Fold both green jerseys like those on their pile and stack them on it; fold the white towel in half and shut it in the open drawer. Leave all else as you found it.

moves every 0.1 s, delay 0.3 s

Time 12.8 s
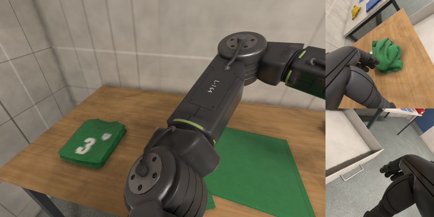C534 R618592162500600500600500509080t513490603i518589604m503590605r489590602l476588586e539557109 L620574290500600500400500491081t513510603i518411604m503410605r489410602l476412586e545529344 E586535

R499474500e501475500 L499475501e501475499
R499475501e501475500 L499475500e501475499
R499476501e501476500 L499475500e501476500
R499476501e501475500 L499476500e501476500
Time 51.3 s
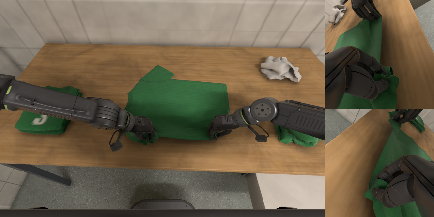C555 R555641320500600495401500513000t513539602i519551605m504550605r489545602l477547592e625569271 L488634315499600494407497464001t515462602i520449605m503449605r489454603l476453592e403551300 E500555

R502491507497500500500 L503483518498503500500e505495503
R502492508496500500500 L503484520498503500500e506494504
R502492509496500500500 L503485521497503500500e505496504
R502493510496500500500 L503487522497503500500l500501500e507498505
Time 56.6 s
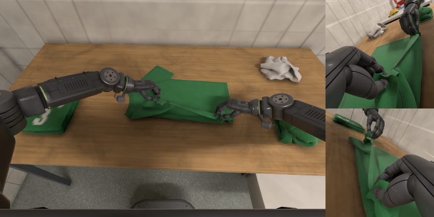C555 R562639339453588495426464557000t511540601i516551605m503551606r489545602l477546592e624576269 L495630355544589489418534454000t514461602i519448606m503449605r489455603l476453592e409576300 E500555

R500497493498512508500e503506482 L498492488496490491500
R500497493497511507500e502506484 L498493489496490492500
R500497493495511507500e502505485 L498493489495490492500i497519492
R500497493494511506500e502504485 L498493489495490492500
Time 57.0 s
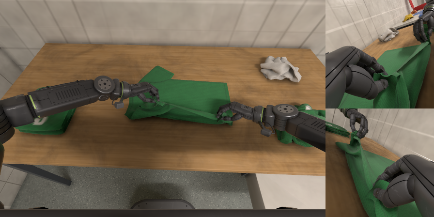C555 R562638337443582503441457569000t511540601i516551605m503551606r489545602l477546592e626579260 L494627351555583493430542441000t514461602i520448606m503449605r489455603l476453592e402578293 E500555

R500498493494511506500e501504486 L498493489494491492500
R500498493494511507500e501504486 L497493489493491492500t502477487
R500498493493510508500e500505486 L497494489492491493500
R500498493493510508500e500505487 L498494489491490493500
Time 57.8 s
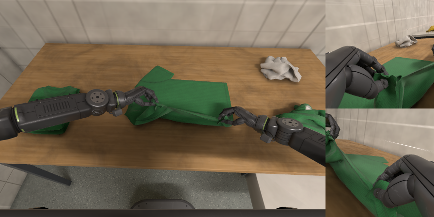C555 R562636333431572507469461587000t511540601i516551605m503551606r489545602l477546592e627581250 L494622344571571496455541421000t515461602i521449606m503448606r489455603l476453592e395578286 E500555

R501499493490510510500e499504488 L498495490488491493500
R501499494489510510500e499504489 L497495490487490493500e495489499
R500499494489510510500e499503490 L497495490486491493500e496487501
R500499494488509511500e499502491 L497495491485491493500e497485503
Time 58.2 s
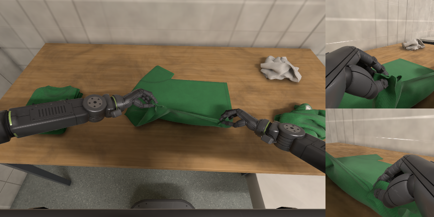C555 R562635331424565508484469594000t510540601i515551605m503551606r489545602l477546592e627583245 L493620341577563495468532411000t514461602i521449606m503448606r489456603l476454592e393576284 E500555

R500499494488508510500e499501492 L498495492486492493500e497487503
R501499494489507509500 L498496492487493494500
R501499495491506508500 L498497493489494495500
R500499496493504506500 L498498495491496496500
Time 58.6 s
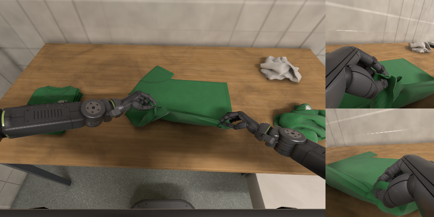C555 R562635329418557508496480598000t510540601i515551605m503551606r489545602l477546592e627583243 L493619338582556494479520404000t514461602i521449606m503448606r489456603l476454592e392573284 E500555

hold
R500500498498501501500 L499499498498499499500
hold
R500499499
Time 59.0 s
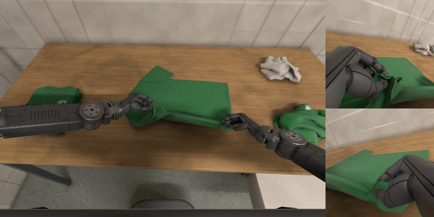C555 R562634328414550508504491600000t510540601i515550605m503551606r489545602l477546592e627583241 L493618336586550493487508401000t514461602i521449606m503448606r489456603l476454592e391570285 E500555

R500499499
R500499499500500500500
R500499500499501500500 L500500500499499500500
R500499501497501501500e500501501 L500500502497499500500
R500500503496502501500e501499504 L500501505495498500500e505490510
R501500504494504502500 L500501509494497500500e507487513
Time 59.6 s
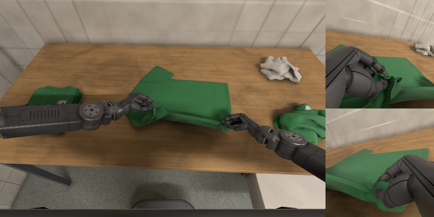C555 R562635328414550508504492600000t510540601i515550605m503551606r489545602l477546592e627583241 L493618336586550493487508401000t514461602i521449606m503448606r489456603l476454592e391570285 E500555

R501500506492505502500 L501502511492495500500e509486515
R501500507490505503500e503491512 L501503513490494500500e511484517
R501500507489506503500e503491513 L501505514489494500500e513483518
R502500508489506503500e503490514 L501506515489494500500e514483519
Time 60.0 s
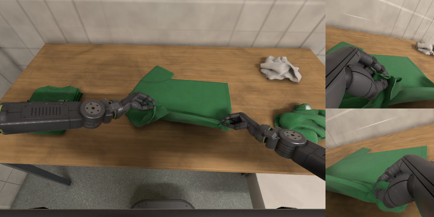C555 R562635329413549508508498600000t510540601i515550605m503551606r489545602l477546592e627581243 L493618338587549492490502401000t514461602i521449606m503448606r489456603l476454592e393566288 E500555

R501500508489506502500e503488516 L501506515489494500500e515483518
R501501507490506502500 L501506514489494500500e515483517
R501501507490506502500 L501506514489494500500e517485517
R501501507489506502500 L500507514490494500500e518485517
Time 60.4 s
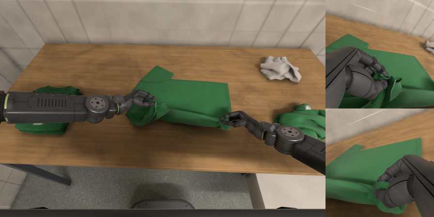C555 R562635332412547507514511598000t509540601i515550605m503551606r489545602l477546592e628578248 L494620343588548492497489401000t513461602i521449606m503448606r489456603l476454592e397561294 E500555

R502500507489506502500 L500507514490494500500e518486516
R502501507489506502500 L500508514489494500500e518488515
R502501506489506501500 L501508514489494500500e518490515
R501502506489505501500e500484518 L501509513489494500500e519490514
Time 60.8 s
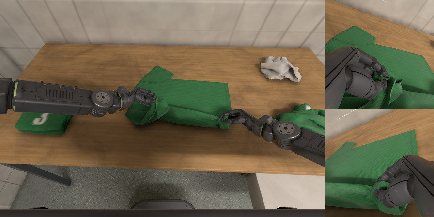C555 R562635335411546508520523595000t509540601i515550605m503551606r489545602l477546592e629575253 L494623348588546492503477403000t513461602i521449606m503448606r489456603l476454592e401557299 E500555

R502502507489505501500e498482524 L501510513489494500500e520492513
R502503507488506502500e497482524 L501510513489494500500e520493512
R502501507488506501500e498485517 L501511513489494501500e520495512
R502502506488506501500e495481523 L500512513489495501500e520497512
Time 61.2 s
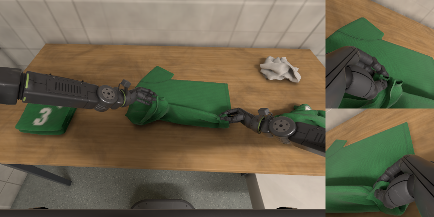C555 R563637338411545508526537589000t509540601i515550605m503551606r489545602l477546592e629568261 L494627354589544492510463408000t513461602i521450606m503448606r489456603l476454592e409553304 E500555

R502503506489506501500e494483523 L501513513489495501500
R502502508489506501500e493484523 L500513512489495501500
R501503507489505502500e494490517 L500514512489494500500
R501502506490505502500e494494515 L500513511490494500500
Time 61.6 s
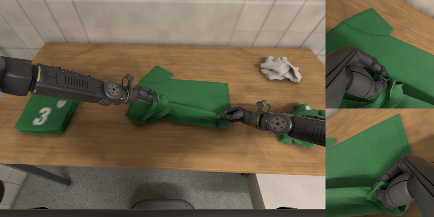C555 R563637340410544507530548582000t509540601i515550605m503551606r489545602l477546592e628563267 L495630358590543492516452414000t513461602i521450605m503448606r489456603l476454592e414552307 E500555

R501502504491504501500l500499500e495495512 L501511509491495500500
R500502503493503501500 L500508507493497501500
R499501502495502501500 L500505504495498501500
L499503502
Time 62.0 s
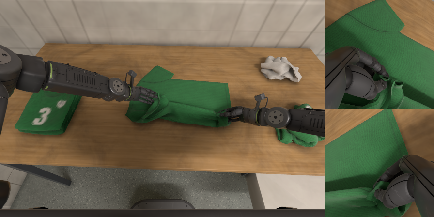C555 R564638343410542508535560572000t509540601i515550605m503551606r489545602l477546592e626558274 L495635363590542492521440423000t512461602i521450605m503448606r489456603l476454592e420554310 E500555

hold
Rm500488495
hold
Rr500499500
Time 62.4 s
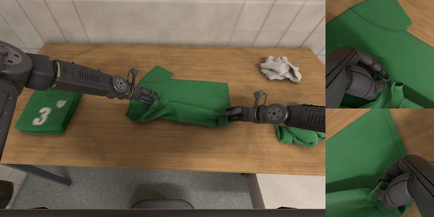C555 R564639344409542508536564568000t509540601i515550605m503551606r489545602l477545592e625558275 L496637364590542491523436427000t512461602i521450605m503448606r489456603l476454592e422554311 E500555

Rt508523487
Ri502482492
Rr500499500 L498500498
R499499498 L497500497
R499500497i497484493r500498500 L496501496
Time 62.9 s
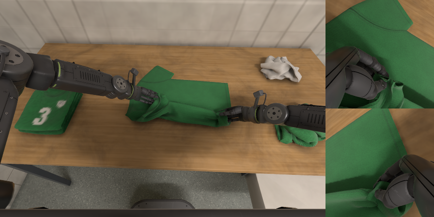C555 R564639344409542508536565568000t509540601i516550605m502551606r489544602l477545592e625558275 L496637365590543492524436427000t512461602i521450605m503448606r489456603l476454592e422554311 E500555

R499500496 L495501495
R499500496 L494502494
R499500496500500499500 L494502494501499499500
R499500496 L493502494
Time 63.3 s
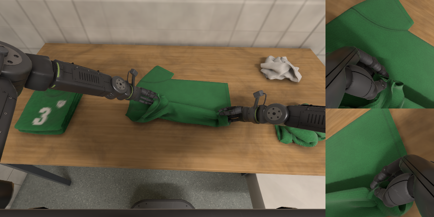C555 R563639343409542508535565568000t510542601i520547605m502551606r489543603l477545592e625558275 L495638364590543492524436427000t512461602i521450605m503448606r489456603l476454592e421554311 E500555

R499500496 L494501494
R499500496 L495501495
Rm502488494 L496500496
L497500498
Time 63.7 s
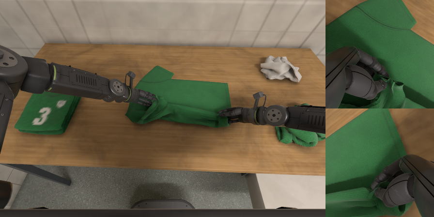C555 R563639342410542508536564568000t510542601i519548605m501551606r489543603l477545592e625557275 L493639362591542493524436427000t512461602i521450605m503448606r489456603l476454592e419555310 E500555

hold
hold
hold
R499499498t506519490i497486494m502489495r501500499 Lt504481490i496515494m500510496
Rt505508497i498491497m502492497r501501500l500501500 Lt503483491i496514494
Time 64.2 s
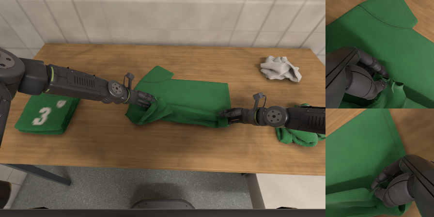C555 R563639342410542508536564568000t510542601i519548605m501551606r489543603l477545592e625557275 L492639361591542493524436427000t512461602i521450605m503448606r489456603l476454592e418555309 E500555

Rt504494502i499498499m502497498r500505500l500504500 L499498498t503485493i496513495m501509496
R499498498t504489503i500501500m502498498r500505500l499506500 Lt502494498i497508498m501506498r500498500l500498500
R499497497501501500500t505485503i499503500m501500498r500508499l499507500 L499498497t501507502i498501499m501502499r500494500l500495500
R498497497t504487502i499504500r500505500l500505500 L499498497t501511502i499499499m500500499r500494499l500494500
R498497496t501491501i500506500m500504500r500505500l500506500 L500497497t501514502i499496499m500498499r500493499l500492500
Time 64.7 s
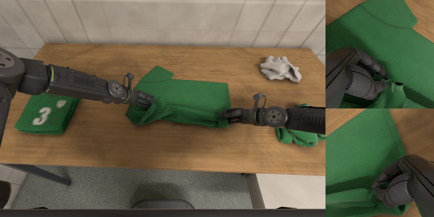C555 R563640342410542508536564568000t509539602i518548605m503551607r489546603l477547592e625557275 L492639361591542493524436427000t512461602i519450606m503449606r489456603l476454592e418555309 E500555

R498497497t500497500i500503500r500503500l501504500 L500497497500501500500t501512501i499495500m500496499r500494500
R498497497t499497500i500504500m500505500r500505500l501505500 L500497496t500507501i500495501m500496500r500494500l500494500
R498497497 L500497496t500503500m500496500l500496500
R497497497t499496500i500505500m500505500r500505500l500505500 L500497497t500503500i500496500m500495500r500495500l500494500
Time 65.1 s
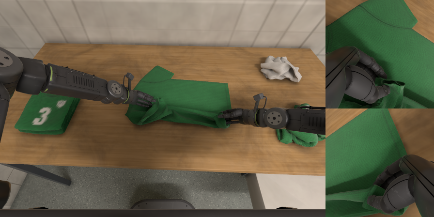C555 R563639341410542509537564568016t513524605i517553605m503553605r489553602l476555592e625555275 L492638360590542493524436427015t513475604i518447605m503448605r489448602l477446592e418554309 E500555

R497498496 L500497497
R497497497t500496500i500505500m500504500r500504500l500505500 Lt500504500i500496500m500496500r500496500l500496500
R498498497 L500498497i500497500r500497500l500497500
R498498497t500497500i500503500m500503500r500503500 L500498497t500503500i500497500m500497500r500497500l500497500
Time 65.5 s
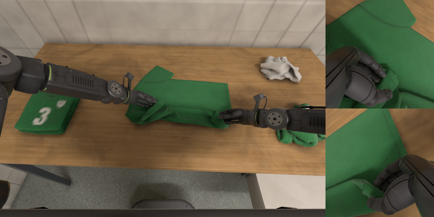C555 R563638340410542509537564568024t513521604i517558605m503558605r489558602l477560592e624553276 L492638360590542492523436427024t513479604i517443605m503442605r489442602l477440592e418553309 E500555

hold
R498498498
Lt500501500i500499500
hold
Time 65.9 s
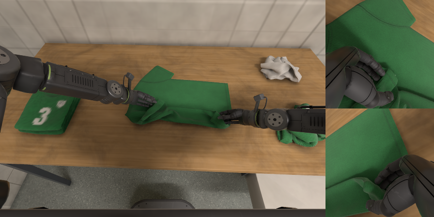C555 R562638340410542509536564568031t513518604i517561605m503561605r489562602l477563592e624552277 L492637359590542492523436427030t513482604i517439605m503439605r489439602l477437592e418553309 E500555

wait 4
R499498498
hold
hold
hold
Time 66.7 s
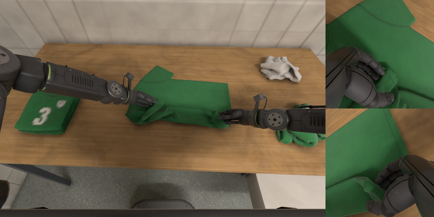C555 R562638339410542509536564568031t512517604i517562605m503562605r489562602l477563592e624552277 L492637359590542492523436427032t512483604i517438605m503438605r489438602l477436592e418553309 E500555

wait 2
R502499500 L497499500
R507499500 L493498501500500501500
R513499501 L489498503
R518498502 L486497504
R522497503500499500500 L483497506
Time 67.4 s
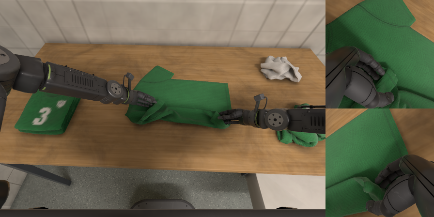C555 R563637340410542509536564568031t512517604i517562605m503562605r489562602l477563592e625553275 L492637359590542492523436427032t512483604i517438605m503438605r489438602l477436592e417552309 E500555

R524496503 L481496507
R524496503e503507490 L481495507e485507492
R522495503e503503490 L481493506
R520494503501500500500 L482493505
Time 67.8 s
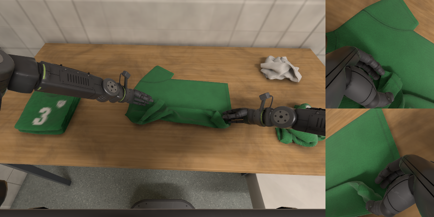C555 R569637341410542508536564568031t512517604i517562605m503562605r489562602l477563592e628559268 L487636361590543492524436427032t512483604i517438605m503438605r489438602l477436592e414553307 E500555

R519493502e501502496 L482492506501500500500e485507491
R519491502503499499500e502501492 L483490506502501500500e484508489
R518489502504498498500 L483488505504502500500e484509489
R516486501506497498500 L483485504507503501500
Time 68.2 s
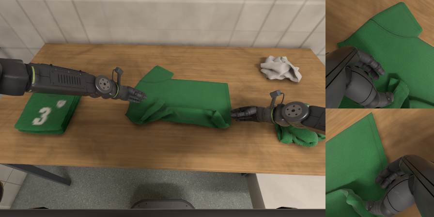C555 R576636342410542508536564568031t512517604i517562605m503562605r489562602l477563592e629559265 L482635363590543492524436427032t512483604i517438605m503438605r489438602l477436592e410554305 E500555

R516483501508496497500 L484483504509504501500
R515480501510495497500 L485480504510505501500
R515478502512494497500 L486479504511506501500
R513475502513493496500 L486477504513507501500
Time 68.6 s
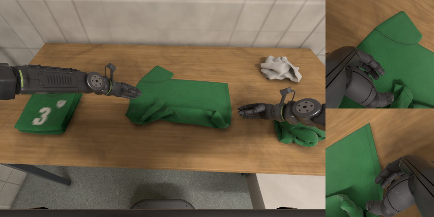C555 R583632343410543507535561571031t512517604i517562605m503562605r489562602l477563592e630559261 L476631365590544492523439424032t512483604i517438605m503438605r489438602l477436592e405555301 E500555

R512474501514493496500 L486476504515508502500
R510474501514492495500 L487476503515508502500
R509475500513493496500 L489477502514507501500
R507479500511494497500 L492481501511506501500
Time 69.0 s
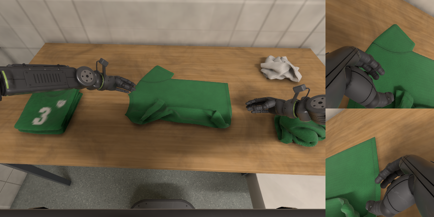C555 R589624344412547507532547582031t512517604i517562605m503562605r489562602l477563592e632558255 L470623367588547492517452414032t512483604i517438605m503438605r489438602l477436592e398555295 E500555

R505483500509496498500 L494485501509505500500
L496491500
R500495499503499499500
L499498499501500500500
